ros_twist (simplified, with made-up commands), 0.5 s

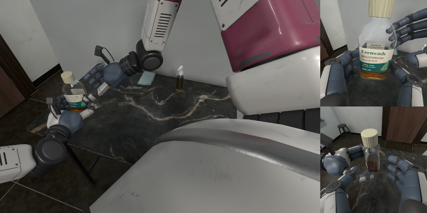R 572 -238 262, 60 62 -50, 71 -70 0, 70, tips 0 -45 145, 23 43 147, 0 43 147, -23 43 147. L 604 -193 210, 69 -70 -17, -71 -70 0, 65, tips 0 44 145, 23 -38 147, 0 -39 147, -23 -39 147. Camera 106 -61 621, 47 -53 -71, -75 -66 0

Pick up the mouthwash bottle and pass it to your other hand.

right_twist: {linear: {x: 0.056, y: 0.057, z: -0.016}, angular: {x: 0.00, y: 0.00, z: 0.00}}
right_gripper: {position: 0.054}
right_thumb: {thumb_x: 0.000, thumb_y: 0.017, thumb_z: -0.002}
right_index: {index_x: 0.000, index_y: -0.009, index_z: 0.000}
right_middle: {middle_x: 0.000, middle_y: -0.009, middle_z: 0.000}
right_ring: {ring_x: 0.000, ring_y: -0.009, ring_z: 0.000}
left_twist: {linear: {x: 0.000, y: 0.000, z: 0.000}, angular: {x: 0.00, y: 0.00, z: 0.00}}
left_gripper: {position: 0.050}
left_thumb: {thumb_x: 0.000, thumb_y: 0.000, thumb_z: 0.000}
left_index: {index_x: 0.000, index_y: 0.000, index_z: 0.000}
left_middle: {middle_x: 0.000, middle_y: 0.000, middle_z: 0.000}
left_ring: {ring_x: 0.000, ring_y: 0.000, ring_z: 0.000}
